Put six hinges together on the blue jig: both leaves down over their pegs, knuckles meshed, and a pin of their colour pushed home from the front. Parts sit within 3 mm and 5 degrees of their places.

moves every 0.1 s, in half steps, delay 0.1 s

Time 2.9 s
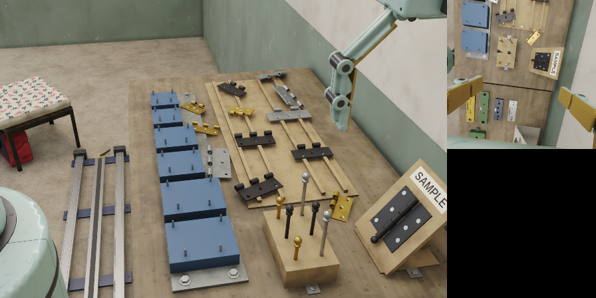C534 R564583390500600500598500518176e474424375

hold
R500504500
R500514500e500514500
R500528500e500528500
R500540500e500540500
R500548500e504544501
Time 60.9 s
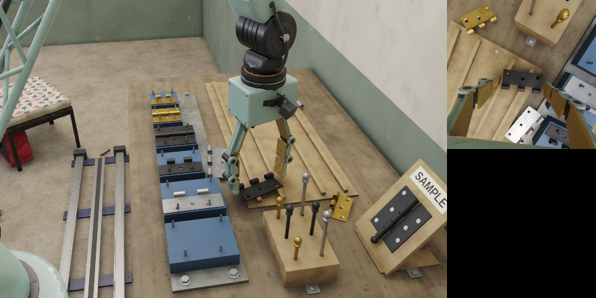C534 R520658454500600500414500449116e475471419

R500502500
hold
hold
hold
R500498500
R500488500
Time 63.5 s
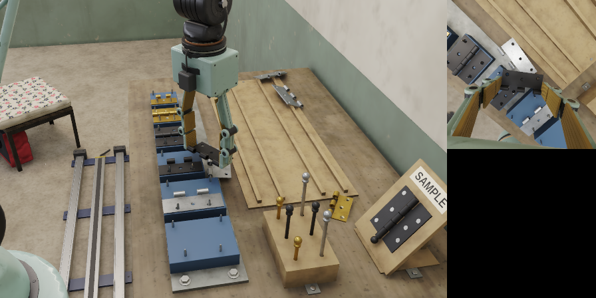C534 R490646466501600500577499437101e450461419

R466502515501436503500
R465502512501438503500
R465502512499438502500
R464504514499442502500
R466504515499450502500
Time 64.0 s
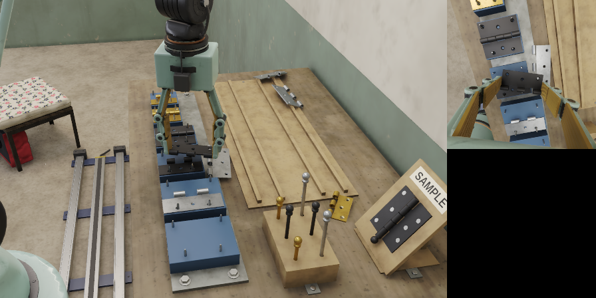C534 R481647470501600500600499491101e446460422

R469504513502466501500
R474504511502482501500
R484502507
hold
R499500497501500503500
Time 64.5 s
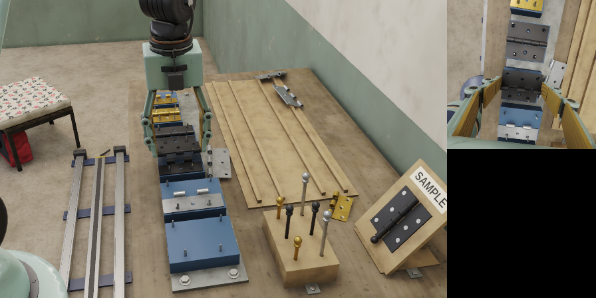C534 R474648473501600500598499518101e442460424

R501500498
hold
hold
R500506500
R500512500
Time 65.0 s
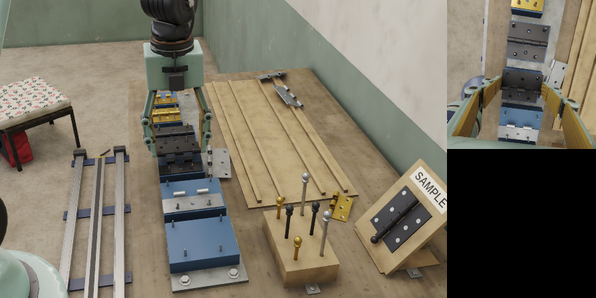C534 R474648473500600500598500518101e443461424

R500516500
R498516499
R500518500
R500520500
hold
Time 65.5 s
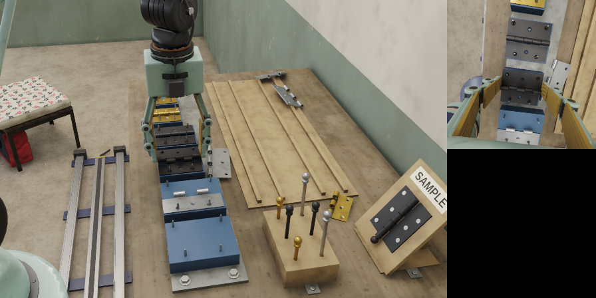C534 R474653473500600500598500518101e445463428

hold
R500502500503500499500
hold
hold
R500502500498500499510
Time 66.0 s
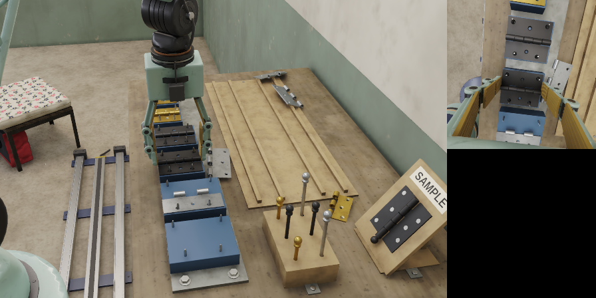C534 R474654473500600501598500518101e446463428

hold
R500502500501500498500
hold
R500496500
R502490501
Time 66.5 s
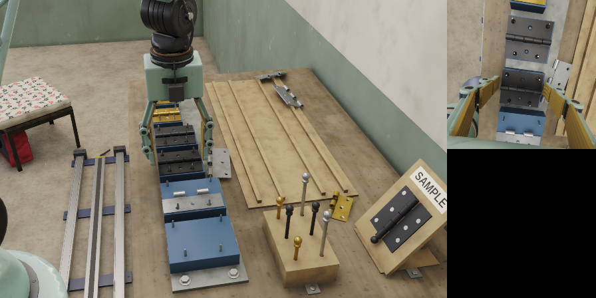C534 R474654473500600501598499518112e446463429

R500480500
R500466500
R500458500
R500462500
R500476500
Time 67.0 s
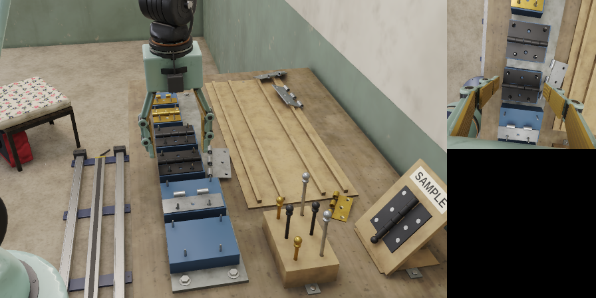C534 R474646473501600501598499518112e441459422

R500488500
hold
hold
hold
B502500500
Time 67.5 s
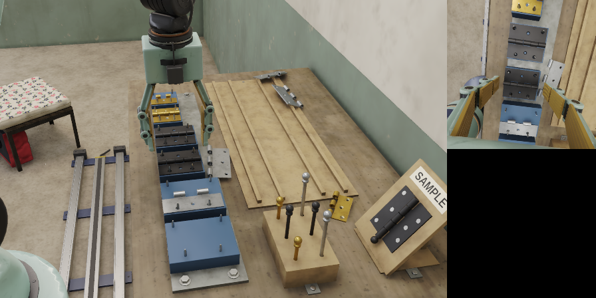C534 R474644473501600501598499518112e440458420

B508500500
B517500500
B527500500
B536500500
B544500500
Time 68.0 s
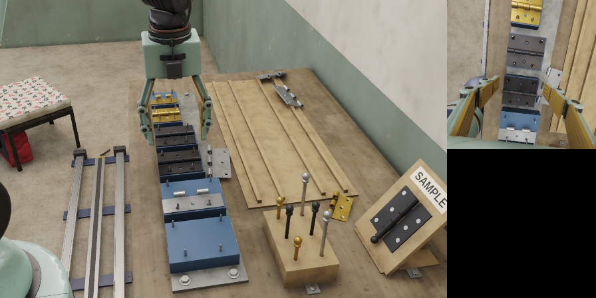C534 R473644481501600501598499518112e439458426

B551500500
B557501500
B561501500
B564500500
B566500500
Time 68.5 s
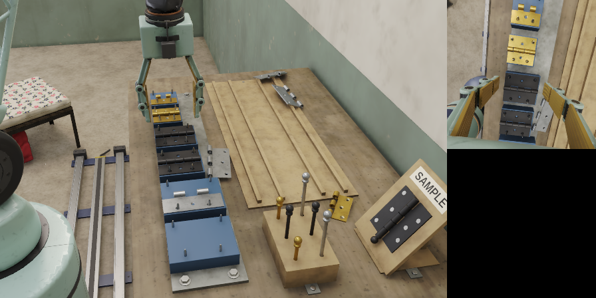C534 R467644509501600501598499518112e434458453

B567500500
B567500500
B565501500
B561501500
B556500500
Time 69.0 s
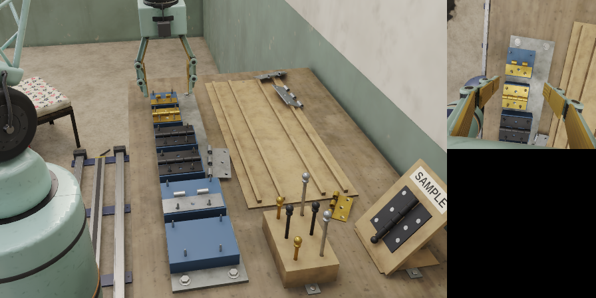C534 R460644544501600501598499518112e427458488

B551500500
B544500500
B536500500
B528500500
B519500500
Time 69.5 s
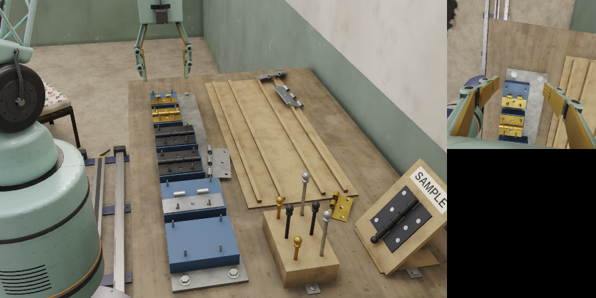C534 R456644567501600500598499518112e423458514

B510500500
hold
hold
hold
hold
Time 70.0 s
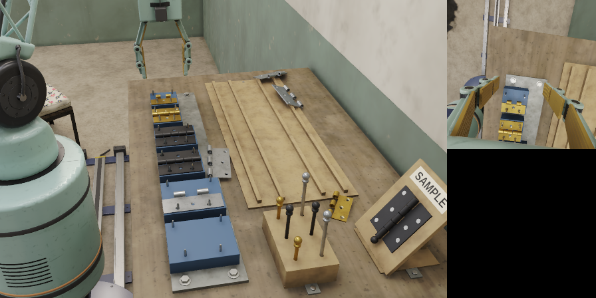C534 R455644571501600501598499518112e422458519

R502500501500500500477
R513500505
R530500512500498500500
R557502525498494499500
R581502534494490498500
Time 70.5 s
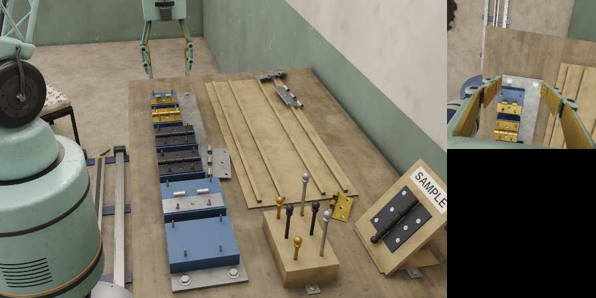C534 R460644573500600501598500520093e423459519

R603504543492484499500
R615504547490480498500
R620504550491478496500
R620504550491478496500
R620504550491478496500
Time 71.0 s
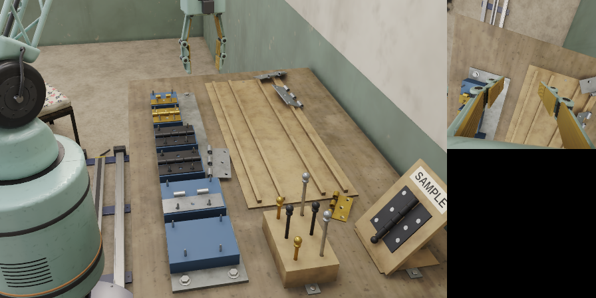C534 R488644584500600493593503535089e439469530

R622506550491476496500
R620506550491476494500
R620504550491478494500
R620506550491478496500
R619508547491478496500
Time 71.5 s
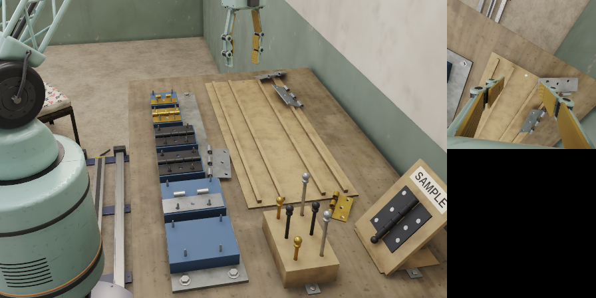C534 R523645598501598482583509555089e460489545

R610514543493480497500
R595516538495486496500
R570518525498492495500
R542514514
R519506507
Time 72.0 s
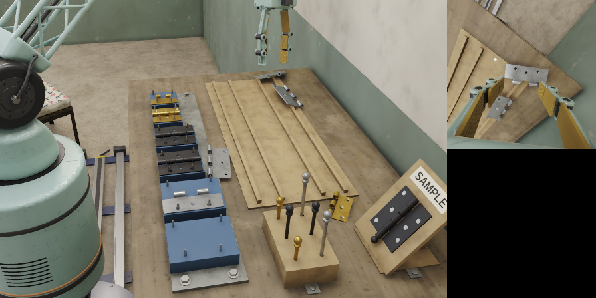C534 R544649606501597477577514563089e472504552

hold
hold
hold
hold
R501510498
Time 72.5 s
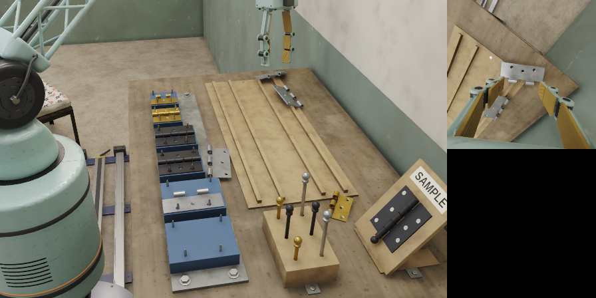C534 R545649607504597478577511563089e472505553

R500522496
R501532492
R501534492
R502528494
R500520496500500500476
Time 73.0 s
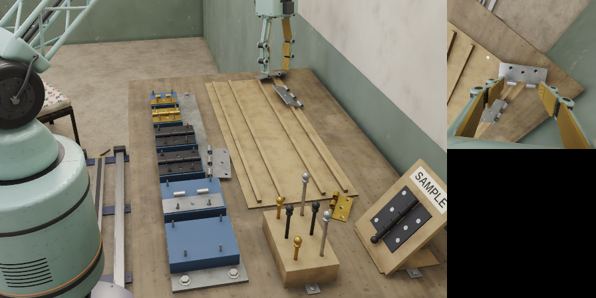C534 R545656605504597478577511563089e474507554

hold
hold
R500500500
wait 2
R500498500
R501488503
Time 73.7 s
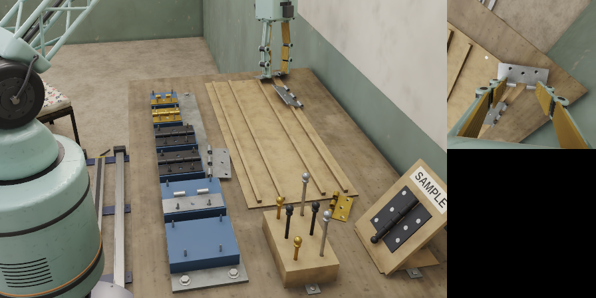C534 R545657605504597478577511563074e475507554

R497472501
R488450480501504498500
R481438451501512496500
R471446415504526495500
R468468391504540495500
